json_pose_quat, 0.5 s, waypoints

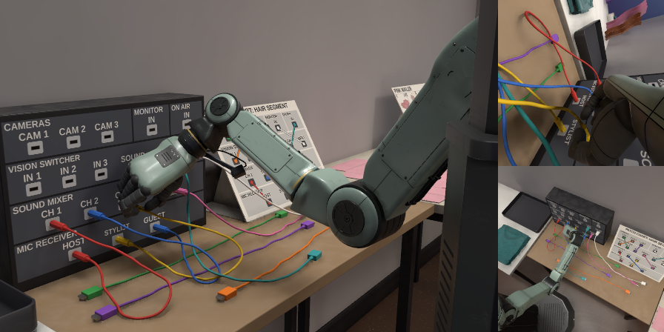R 351 615 886, 31 54 -78, -86 50 0, 7, tips 22 37 129, 24 75 130, 8 52 89, -14 49 79. Base. Camera -597 243 1205, 96 15 -22, 16 -99 0
{"arm": {"position": [0.351, 0.615, 0.886], "rotation": [0.287, -0.470, 0.818, 0.166], "gripper": 0.007, "thumb": [0.022, 0.037, 0.129], "index": [0.024, 0.075, 0.130], "middle": [0.008, 0.052, 0.089], "ring": [-0.014, 0.049, 0.079]}, "base": [0.000, 0.000, 0.000]}

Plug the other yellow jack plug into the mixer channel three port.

{"arm": {"position": [0.350, 0.613, 0.884], "rotation": [0.286, -0.470, 0.818, 0.166], "gripper": 0.000, "thumb": [0.022, 0.043, 0.129], "index": [0.025, 0.065, 0.130]}}
